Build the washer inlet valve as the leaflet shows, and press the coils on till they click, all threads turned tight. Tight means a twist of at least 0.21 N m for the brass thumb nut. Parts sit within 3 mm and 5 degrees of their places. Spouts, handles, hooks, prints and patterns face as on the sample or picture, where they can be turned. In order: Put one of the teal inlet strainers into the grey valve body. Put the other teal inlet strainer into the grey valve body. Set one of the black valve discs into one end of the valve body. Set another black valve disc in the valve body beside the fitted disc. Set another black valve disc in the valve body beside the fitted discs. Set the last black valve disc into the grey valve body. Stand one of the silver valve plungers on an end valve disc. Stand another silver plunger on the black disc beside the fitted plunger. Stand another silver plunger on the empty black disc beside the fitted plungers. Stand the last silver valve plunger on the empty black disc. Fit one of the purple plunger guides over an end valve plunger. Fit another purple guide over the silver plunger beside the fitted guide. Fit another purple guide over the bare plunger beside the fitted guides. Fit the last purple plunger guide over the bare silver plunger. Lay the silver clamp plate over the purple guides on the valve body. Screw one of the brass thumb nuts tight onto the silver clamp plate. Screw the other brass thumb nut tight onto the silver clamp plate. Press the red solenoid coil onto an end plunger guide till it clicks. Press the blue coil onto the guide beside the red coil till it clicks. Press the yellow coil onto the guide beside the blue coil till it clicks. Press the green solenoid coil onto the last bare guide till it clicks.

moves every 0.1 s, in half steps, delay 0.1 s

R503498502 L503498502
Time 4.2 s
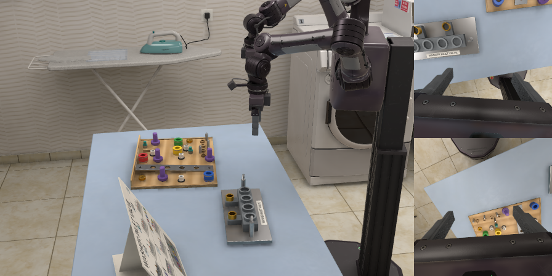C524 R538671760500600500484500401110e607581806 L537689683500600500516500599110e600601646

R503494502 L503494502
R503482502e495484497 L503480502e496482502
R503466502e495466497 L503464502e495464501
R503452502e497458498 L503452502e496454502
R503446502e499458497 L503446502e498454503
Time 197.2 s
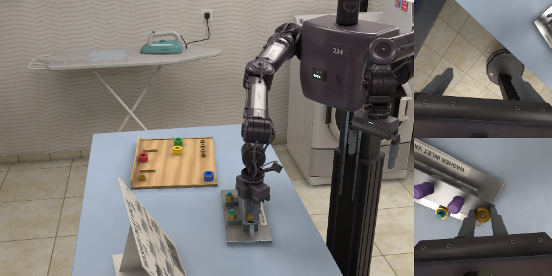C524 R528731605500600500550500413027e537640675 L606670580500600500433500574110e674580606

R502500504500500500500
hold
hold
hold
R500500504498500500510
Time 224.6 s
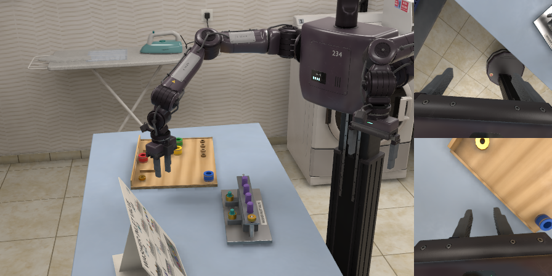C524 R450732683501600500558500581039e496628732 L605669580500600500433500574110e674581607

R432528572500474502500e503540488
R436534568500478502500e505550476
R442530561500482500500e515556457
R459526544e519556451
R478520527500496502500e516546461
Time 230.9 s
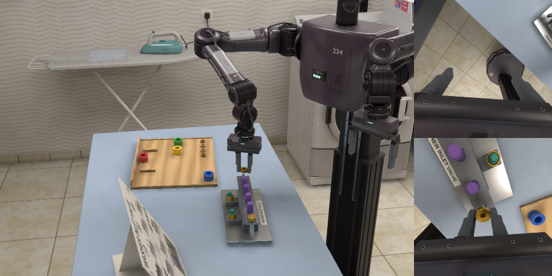C524 R526726672500600500400500510027e496625731 L605670580500600500433500574110e674580606

R502498502500404500500
R500500502500402500500
R500498502500402500500
R502498502500404500500
R502498504500404500500
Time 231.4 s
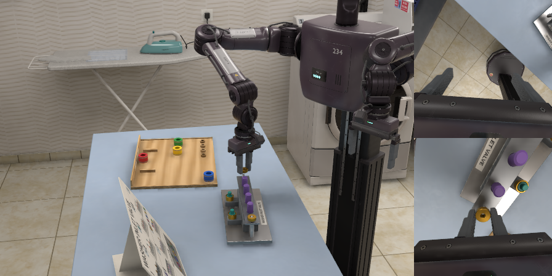C524 R526726672500600500432500426027e496622729 L605670580500600500433500574110e674580606

R500498504500410498500
R500500502500422498500
R500500502498444500500
R502498502498474500500
hold
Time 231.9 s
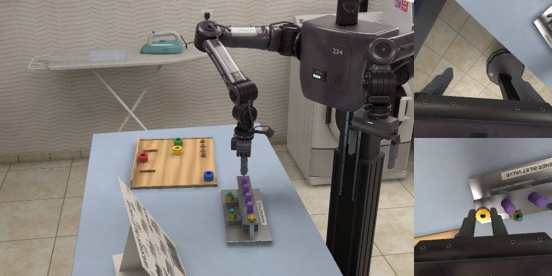C524 R526726672500600500495500400027e496619729 L605670580500600500433500574110e674580606

hold
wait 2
R500500502
R496500504
R496500504
hold
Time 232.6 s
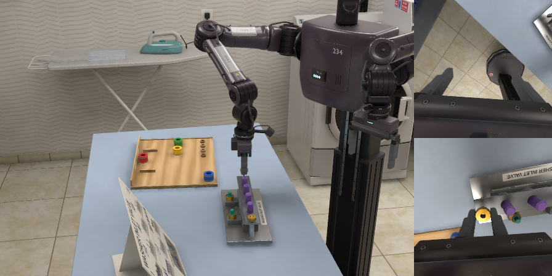C524 R525726672500600500495500400027e496619729 L605670580500600500433500574110e674580606

hold
R502506502
R502512502e503498488
R500514502e503502488
R500514502
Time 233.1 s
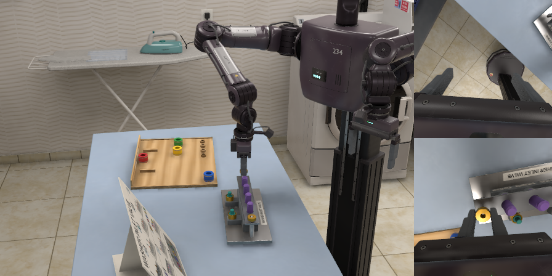C524 R525728672500600500495500400027e497619728 L605670580500600500433500574110e674581606

R502514504
R502512504
R500508502
hold
hold
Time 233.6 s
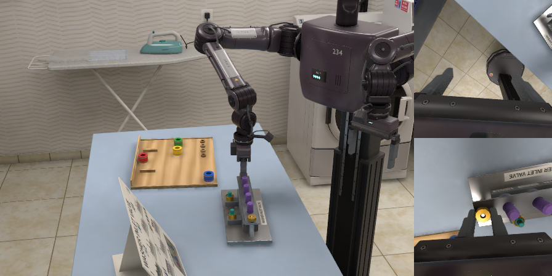C524 R525731672500600500495500400027e497621727 L605669580500600500433500574110e674581606

hold
R502504502500532500500
R502504502500566500500
R502502502500588500500
R502502502500602500500
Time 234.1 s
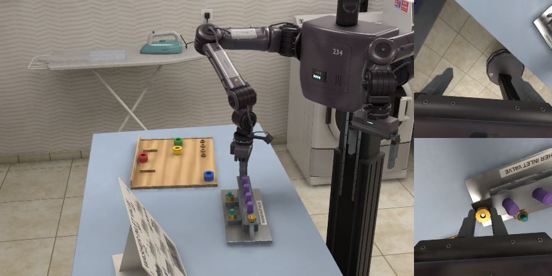C524 R525731672500600500464500407027e496624729 L605670580500600500433500574110e674581606

R502502502500608500500
R502502502500610500500
R502502502500608500500e500518502
R502502502500608500500
R502502502500610500500
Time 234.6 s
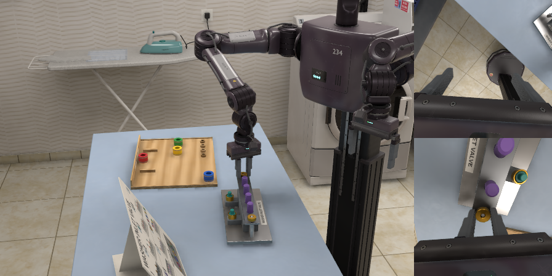C524 R525731672500600500402500482027e496629731 L605669580500600500433500574110e674581606

R502502502500610500500
R502502502500610500500
R502502502500608500500e500514504
R502502502500610500500
R502502502500610500500
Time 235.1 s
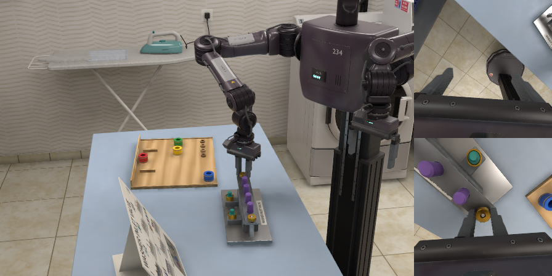C524 R525731672500600500434500575027e496634733 L605669580500600500433500574110e674581606

R502502502500608500500e500514506
R502502502500608500500e500496494
R502502502500610500500
R502502502500610500500e500504500
R502502502500610500500e500496494
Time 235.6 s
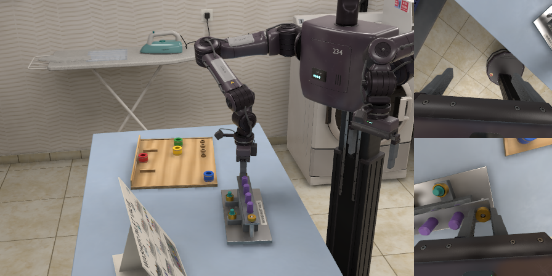C524 R525731672500600500530500595027e496636734 L605670580500600500433500574110e674580606

R502502502500610500500
R502502502500608500500e500510504
R502502502500608500500e500496494
R502502502500610500500
R502502502500610500500e500506502
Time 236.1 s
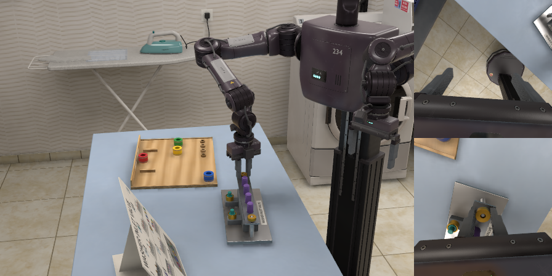C524 R525731672500600500597500524027e496636734 L605669580500600500433500574110e674580606

R502502502500610500500e500496494
R502502502500606500500e500496494
R502502502500594500500
R502502502500578500500
R502502502500546500500
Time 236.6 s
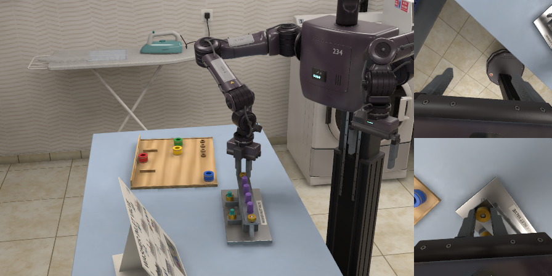C524 R525731672500600500576500435027e496637734 L605669580500600500433500574110e674580606

R502502502500518500500
hold
hold
R502502502500500500510
R502502502500500500507
hold
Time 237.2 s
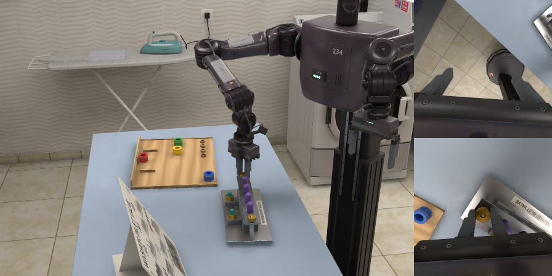C524 R525731672500600500566500425027e496637735 L605669580500600500433500574110e674580606

hold
R500498502500494500500
R500498502500468500500
R502498504500440500500e498486494
R502498504500416500500
